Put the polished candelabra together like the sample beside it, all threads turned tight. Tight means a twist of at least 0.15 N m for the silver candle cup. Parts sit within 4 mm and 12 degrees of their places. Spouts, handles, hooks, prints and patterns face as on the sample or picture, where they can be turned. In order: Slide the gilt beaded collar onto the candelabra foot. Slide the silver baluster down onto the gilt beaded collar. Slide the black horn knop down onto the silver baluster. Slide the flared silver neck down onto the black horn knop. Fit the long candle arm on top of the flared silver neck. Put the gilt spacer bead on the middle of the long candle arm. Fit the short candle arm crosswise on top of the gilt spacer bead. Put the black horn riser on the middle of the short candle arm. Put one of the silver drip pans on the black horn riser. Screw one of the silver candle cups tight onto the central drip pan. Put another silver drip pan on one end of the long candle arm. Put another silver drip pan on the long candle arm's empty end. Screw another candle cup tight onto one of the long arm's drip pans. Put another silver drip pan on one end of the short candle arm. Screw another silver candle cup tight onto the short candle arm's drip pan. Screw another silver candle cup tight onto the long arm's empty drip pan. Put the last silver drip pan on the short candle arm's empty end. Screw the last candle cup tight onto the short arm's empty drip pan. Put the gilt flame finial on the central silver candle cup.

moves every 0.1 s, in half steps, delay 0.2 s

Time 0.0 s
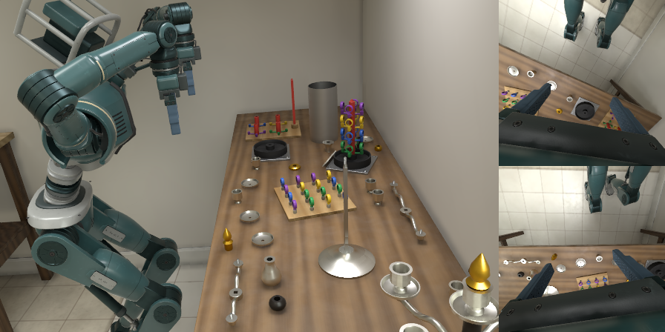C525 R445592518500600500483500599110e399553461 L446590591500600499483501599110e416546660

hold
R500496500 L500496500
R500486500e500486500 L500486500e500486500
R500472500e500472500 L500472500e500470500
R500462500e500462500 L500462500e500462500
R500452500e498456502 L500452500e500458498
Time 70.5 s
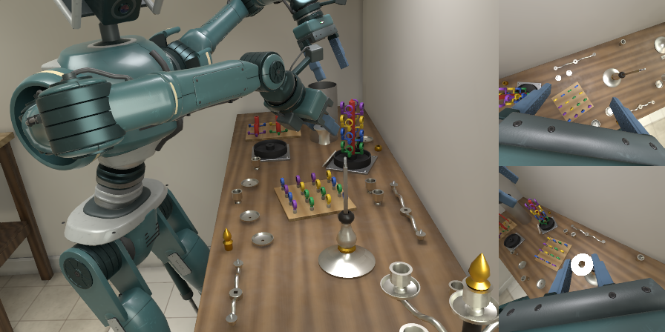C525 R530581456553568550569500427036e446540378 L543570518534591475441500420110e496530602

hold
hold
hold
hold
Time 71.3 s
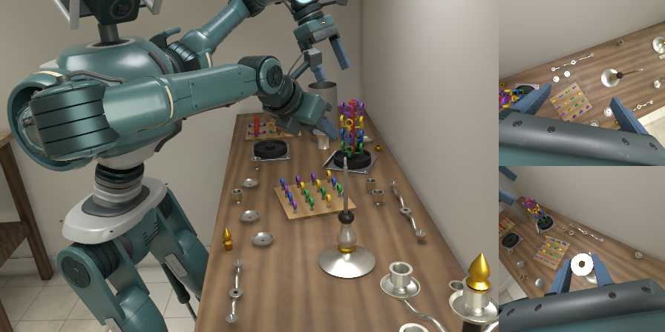C525 R529584456553568550568500427036e445541377 L543570518534591475440500420110e496530601

R500510500
R500504500
hold
hold
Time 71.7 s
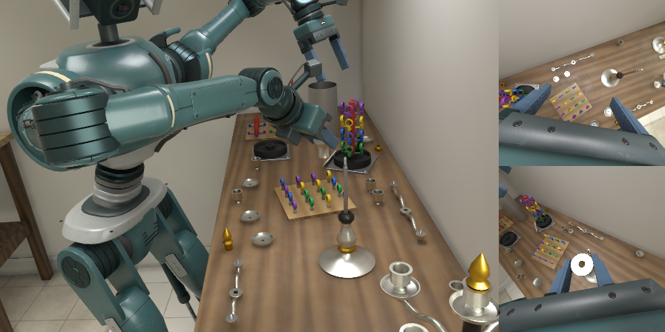C525 R529587456553568550568500427036e446542377 L543570518534591475440500420110e496530601

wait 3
R525502511
R547504521
R551506523
R541506518
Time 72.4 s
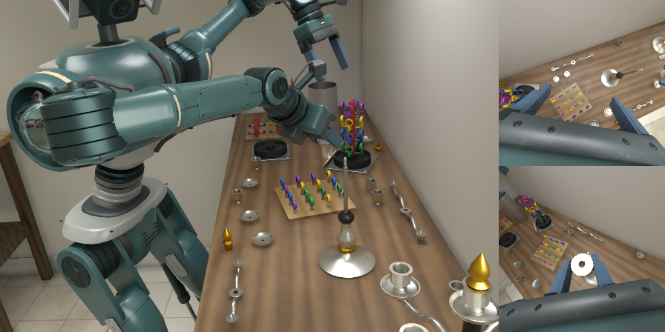C525 R534587458553568550568500427036e450543379 L543570518534591475440500420110e496530601

R525510511
R512514505
R506518502
R500522500
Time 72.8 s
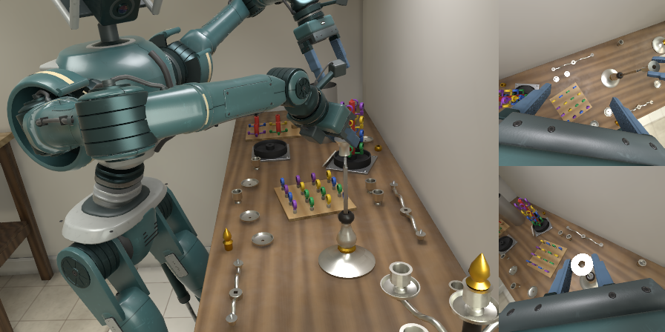C525 R541590461553568550568500427036e456544383 L543570518534591475440500420110e496530601

R498526500
R500528500
R500532500
R500538500e504508502
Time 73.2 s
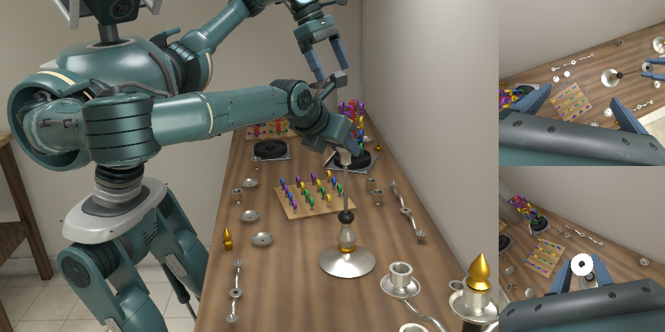C525 R541596461553568550568500427036e457547383 L543570518534591475440500420110e496530601

R500554500
R500568500
R500578498
R500574498
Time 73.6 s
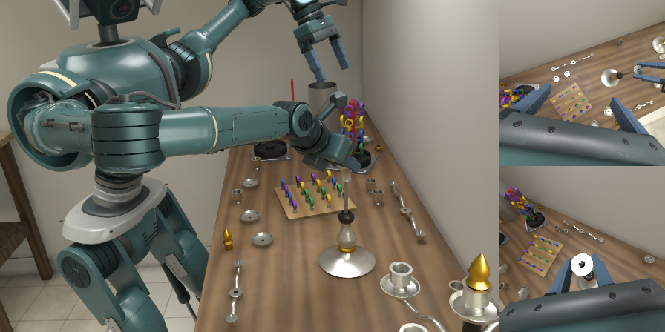C525 R541608461553568550568500427036e458551384 L543570518534591475440500420110e496530601

R500558500
R500540500
R500526500
R500518500e504504504
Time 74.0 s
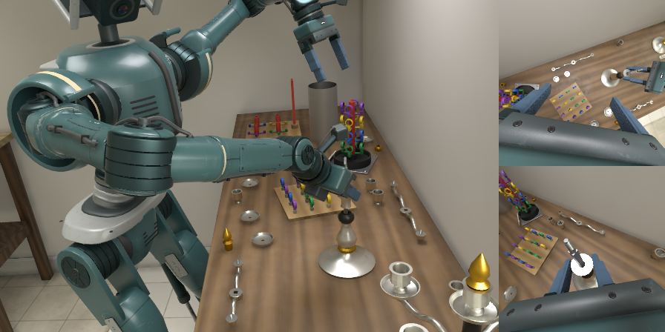C525 R541621461553568550568500427036e460558385 L543570518534591475440500420110e496530601

R500508500
hold
hold
hold
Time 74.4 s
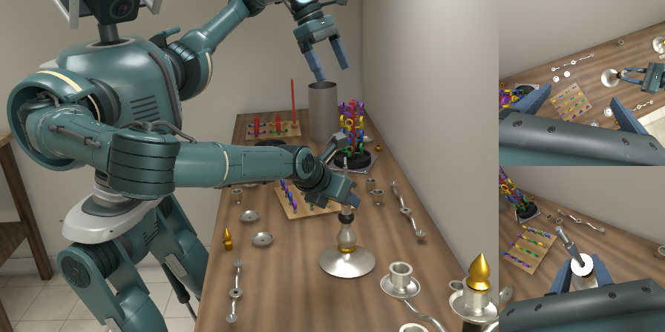C525 R541623461554568550568500427036e460559385 L543570518534591475440500420110e497530601

R500504500500500500516
hold
hold
hold
hold
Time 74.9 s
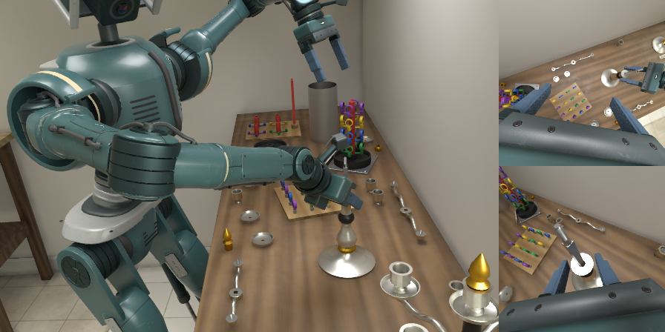C525 R541624461554568550568500427052e460559385 L543570518534591475440500420110e497530601

hold
R483478483 L516528495500510500460
R466456464500502502500 L531560488500520500460
R461450454498508504500 L541578484498526498460
R461452450496514504500 L545582483498530498500
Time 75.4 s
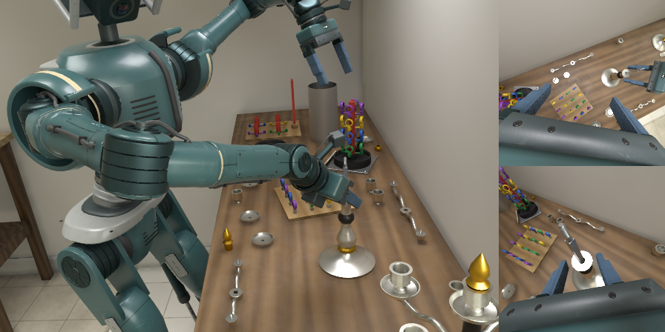C525 R537619457554568549568500426052e456556381 L546576516532591472434500424110e499533601

R457446442494522508500e442456469 L547586485498532498460e531538484
R452442433493528512500e436448472 L547586483498532498460
R450440427491532513500 L547586483498530498460
R450438425493534514500 L547586483498530498462
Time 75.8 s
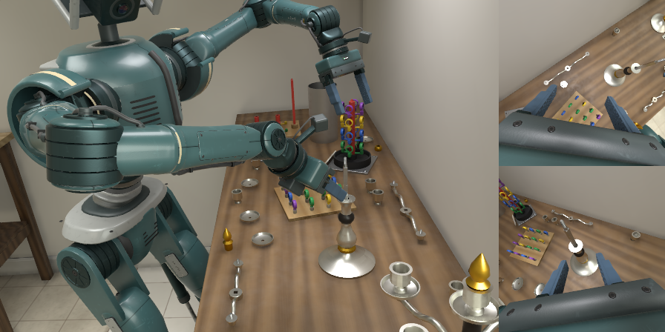C525 R528607444557573538555500417052e443547374 L557595513525590464418500442082e505540597

R450438425493534514500 L547586483498532498500
R450438425493532514500 L547588483498532500500
R450438425495532516500 L547586483498530500500
R448438425497534516500e438476494 L545586483498530498500
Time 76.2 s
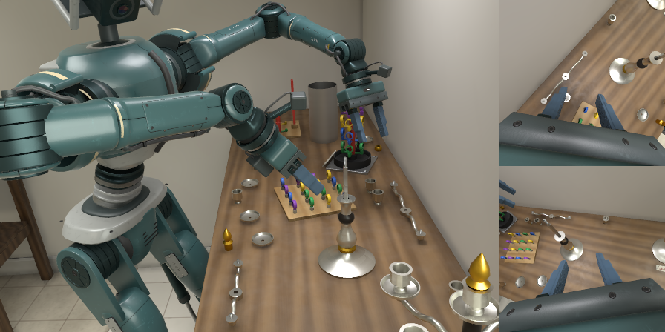C525 R516592427557580519532500405052e427540369 L567615509516589458407499463046e513548590

R448438425497534516500e440478496 L545586483498530498500
R448438427497532516500 L545584483498530500500
R450440429499532514500 L545580483498530500500
R452442433499530514500 L541574486498528498500
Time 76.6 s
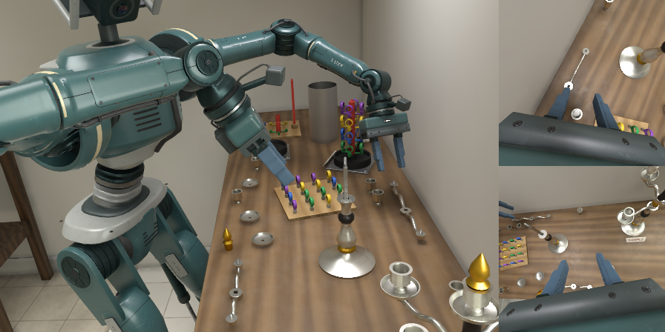C525 R504578411550587504507500400052e414537368 L577634505506589455401499485044e521560578

R463454448499522512500 L529558490498522498500
R476470465500516508500 L520538493500514498500
R489484483 L512518495500506498500
R496494494500502502500
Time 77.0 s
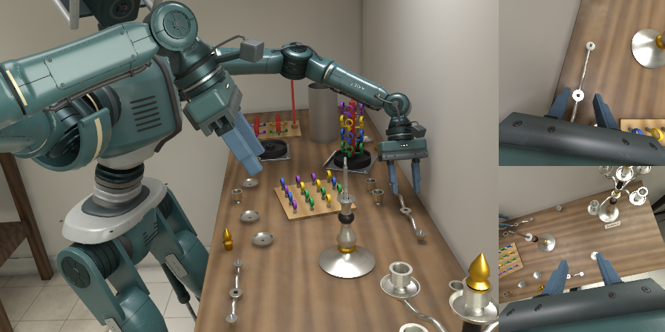C525 R496568399543590496489500401052e407536367 L584647503499588453400500502044e524572565

L502500502500500500500
hold
hold
hold
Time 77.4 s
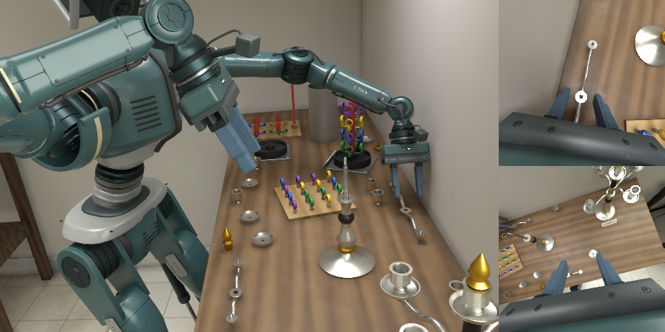C525 R495567399542591495488500401052e407536368 L585648503499588453400500503044e524573564

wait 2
L500500500
L498512500
L494532500500498500500
L494542498
L498538500
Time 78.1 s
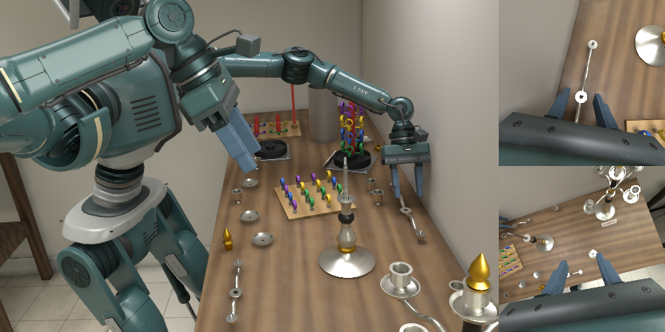C525 R495567398542591495488500401052e407536368 L585650503499588453400500503044e524574563

L500528498
L500522500
L500514500
hold
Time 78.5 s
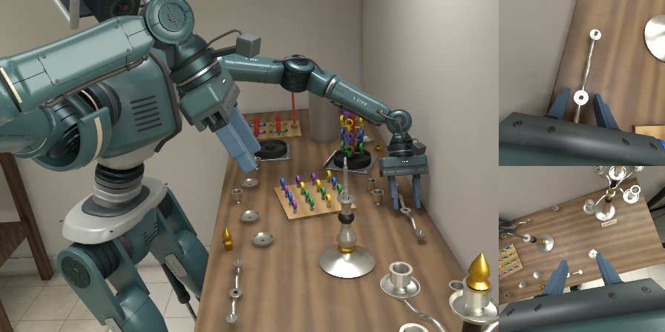C525 R495567398542591495488500401052e407536368 L584657503499588453400500502044e524579561

hold
L500500500
hold
L500500500500500500460
L500500500500500500460
L500500500500500500460
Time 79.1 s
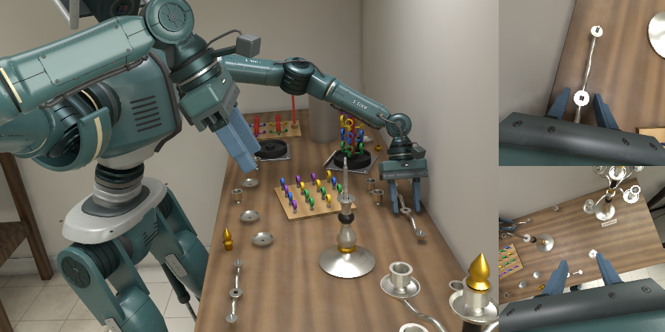C525 R495567399542591495488500401052e407536368 L584659503499588453400500502044e524579560

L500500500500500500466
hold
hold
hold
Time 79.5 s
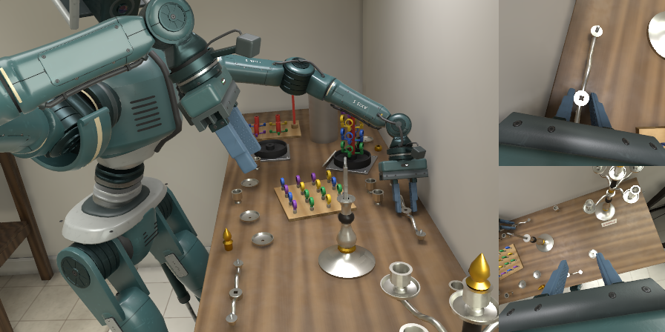C525 R495567399542591495488500401052e407536368 L584659503499588453400500502027e524579560

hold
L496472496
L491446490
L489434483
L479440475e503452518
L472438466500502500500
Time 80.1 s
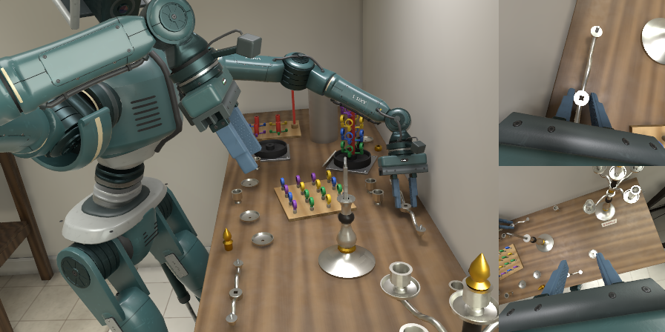C525 R495567399542591495488500401052e407536368 L583651501499588453400500502028e524573565

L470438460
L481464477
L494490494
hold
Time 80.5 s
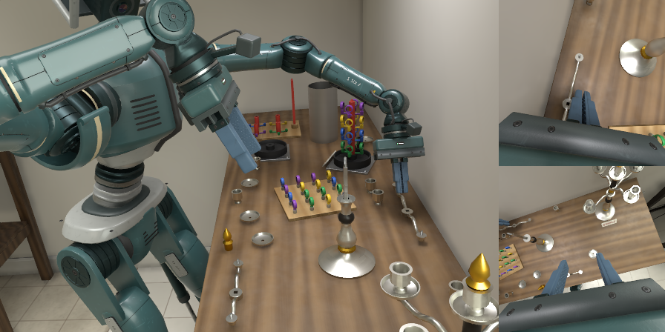C525 R495568398542591495488500401052e407536367 L577638494499588453400501503000e524564567

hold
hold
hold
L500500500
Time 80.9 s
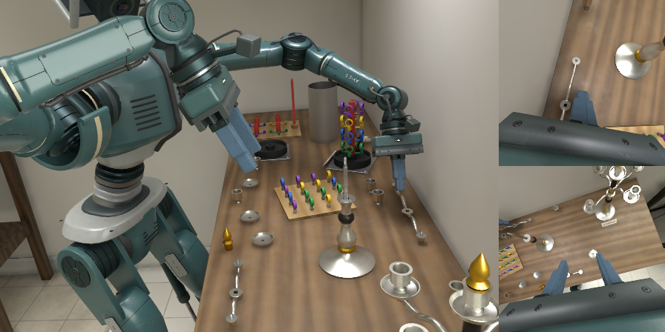C525 R495568398542591495488500401052e407536367 L577638494499588453400500503000e524564567

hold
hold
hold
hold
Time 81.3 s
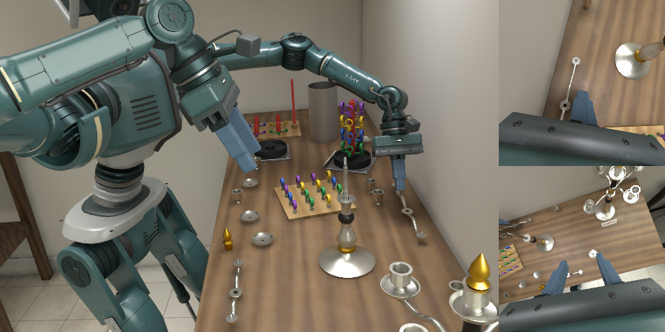C525 R495567398542591495488500401052e407536367 L577638494499588453400500503000e524564567

L513516511500500500540
L523532523500502500540
L528538526500504500539
L528536526
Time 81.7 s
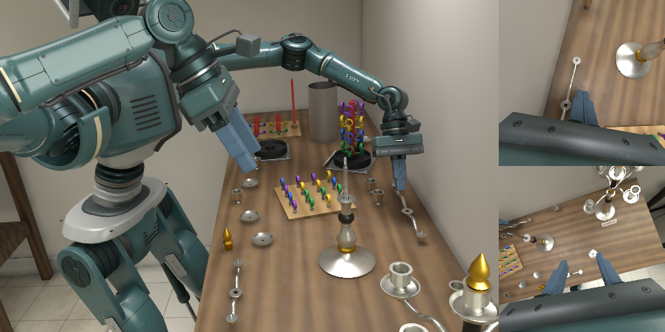C525 R495567398542591495488500401052e407536367 L579640496499588453400500503009e524567566

L521528521500502500500
L513520515
hold
hold
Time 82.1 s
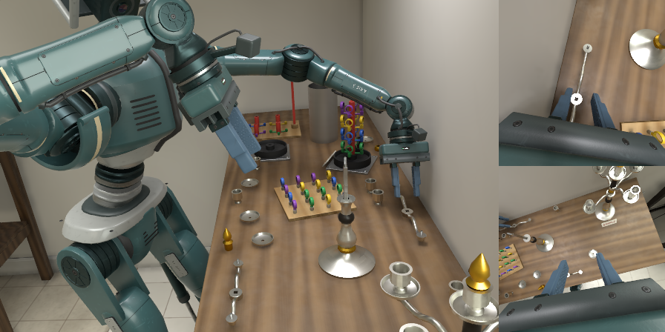C525 R495567399542591495488500401052e407536367 L584647501498588453400500505043e524572563

hold
hold
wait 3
L502522502
L504544502500498500500
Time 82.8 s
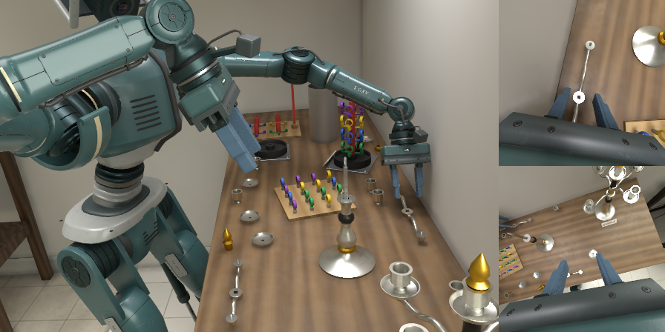C525 R495567399542591495488500401052e407536367 L584648501498588453400500505043e524572563

L502544500
L502532500500498500500
L500524500
L500518500
